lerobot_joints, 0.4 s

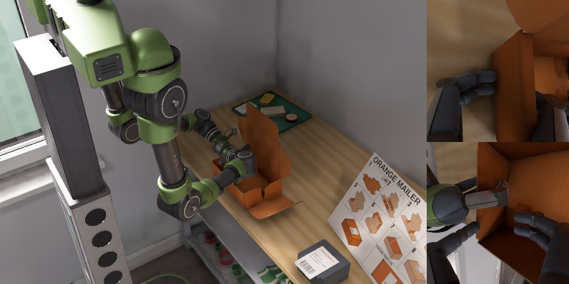R joints -21 -1 82 77 -65 73, 446 96 64, 18 57 -81, 15 -82 -55, 52, tips 0 -37 131, 12 32 131, -12 32 130. L joints 9 1 73 69 -82 48, 516 121 15, 40 -43 -81, -18 -91 39, 9, tips 0 16 128, 12 -10 129, -12 -11 129. Torso joints 731. Base. Camera -288 -1188 1296, 37 70 -60, 86 -51 -6
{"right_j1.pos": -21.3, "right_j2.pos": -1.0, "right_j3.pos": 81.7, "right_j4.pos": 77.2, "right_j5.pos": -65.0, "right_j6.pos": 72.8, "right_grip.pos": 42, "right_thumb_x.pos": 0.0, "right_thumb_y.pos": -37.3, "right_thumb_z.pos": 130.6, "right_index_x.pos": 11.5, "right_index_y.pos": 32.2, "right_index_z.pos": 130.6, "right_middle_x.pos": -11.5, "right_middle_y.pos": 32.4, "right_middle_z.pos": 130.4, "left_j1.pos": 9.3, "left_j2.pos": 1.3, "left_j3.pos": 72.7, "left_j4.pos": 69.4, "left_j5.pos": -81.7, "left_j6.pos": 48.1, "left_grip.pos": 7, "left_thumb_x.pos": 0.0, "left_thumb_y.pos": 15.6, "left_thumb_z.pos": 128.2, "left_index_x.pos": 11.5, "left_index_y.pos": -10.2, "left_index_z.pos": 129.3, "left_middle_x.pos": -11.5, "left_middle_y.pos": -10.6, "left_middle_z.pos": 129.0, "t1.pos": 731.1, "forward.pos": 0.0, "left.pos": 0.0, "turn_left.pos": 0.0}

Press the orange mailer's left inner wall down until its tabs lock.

{"right_j1.pos": -21.4, "right_j2.pos": -0.9, "right_j3.pos": 80.4, "right_j4.pos": 76.0, "right_j5.pos": -64.6, "right_j6.pos": 72.3, "right_grip.pos": 30, "right_thumb_x.pos": 0.0, "right_thumb_y.pos": -22.4, "right_thumb_z.pos": 127.6, "right_index_x.pos": 11.5, "right_index_y.pos": 32.1, "right_index_z.pos": 130.7, "right_middle_x.pos": -11.5, "right_middle_y.pos": 32.2, "right_middle_z.pos": 130.3, "left_j1.pos": 9.3, "left_j2.pos": 1.5, "left_j3.pos": 72.0, "left_j4.pos": 69.9, "left_j5.pos": -81.9, "left_j6.pos": 47.5, "left_grip.pos": 0, "left_thumb_x.pos": 0.0, "left_thumb_y.pos": 9.4, "left_thumb_z.pos": 124.2, "left_index_x.pos": 11.5, "left_index_y.pos": -5.1, "left_index_z.pos": 127.3, "left_middle_x.pos": -11.5, "left_middle_y.pos": -5.7, "left_middle_z.pos": 127.7, "t1.pos": 730.1, "forward.pos": 0.0, "left.pos": -0.1, "turn_left.pos": 0.0}
